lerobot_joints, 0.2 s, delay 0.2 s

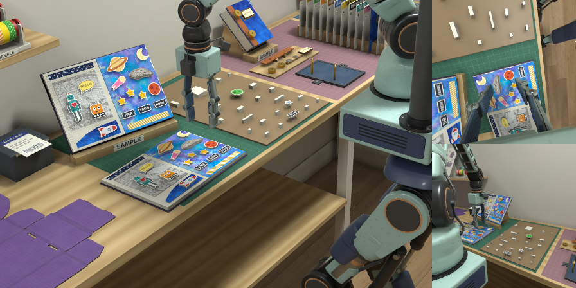R joints -42 33 -15 105 12 42 109, 444 248 96, 0 0 -100, -100 -4 0, 61. Torso joints 355. Base. Camera -633 1444 917, 57 -66 -49, -77 -63 -4
{"j1.pos": -42.4, "j2.pos": 33.5, "j3.pos": -14.6, "j4.pos": 105.5, "j5.pos": 11.8, "j6.pos": 42.4, "j7.pos": 109.1, "grip.pos": 44, "t1.pos": 354.5, "forward.pos": 0.0, "left.pos": 0.0, "turn_left.pos": 0.0}

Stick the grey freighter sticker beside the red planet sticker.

{"j1.pos": -46.0, "j2.pos": 19.8, "j3.pos": -17.2, "j4.pos": 115.3, "j5.pos": 7.8, "j6.pos": 46.5, "j7.pos": 111.9, "grip.pos": 89, "t1.pos": 354.5, "forward.pos": -0.1, "left.pos": -0.1, "turn_left.pos": 0.0}
